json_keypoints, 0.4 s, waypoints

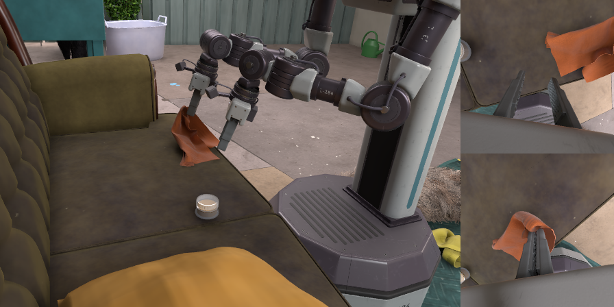R 446 -280 499, 29 -5 -96, -50 -86 -10, 2. L 423 -72 498, 29 -14 -95, -44 -90 0, 44. Camera 781 780 926, -37 -82 -44, -92 38 7
{"right": {"points": [411.8, -273.9, 613.8, 451.8, -271.0, 500.2, 440.7, -289.9, 498.0]}, "left": {"points": [388.3, -55.0, 611.6, 408.5, -100.2, 497.8, 436.6, -43.1, 497.9]}}

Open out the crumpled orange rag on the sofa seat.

{"right": {"points": [415.7, -292.4, 613.3, 452.9, -288.2, 498.6, 447.9, -313.0, 498.8]}, "left": {"points": [379.8, -131.7, 567.6, 395.5, -180.4, 454.5, 432.5, -128.6, 455.2]}}
